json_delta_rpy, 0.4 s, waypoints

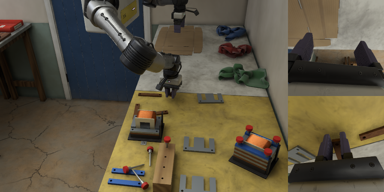R 354 -184 46, 1 4 -100, -100 9 0, 19. L 262 365 179, 0 0 -100, 0 -100 0, 94. Base. Camera 649 -1330 793, -30 79 -54, 94 33 -4

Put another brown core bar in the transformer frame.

{"right": {"position": {"x": -39.2, "y": -128.9, "z": 98.8}, "rotation": {"roll": 0.1, "pitch": 0.1, "yaw": -2.5}, "grip": 0.00}, "left": {"position": {"x": 0.0, "y": -0.5, "z": -0.2}}, "base": {"forward": -0.1, "left": 0.0, "turn_left": 0.0}}
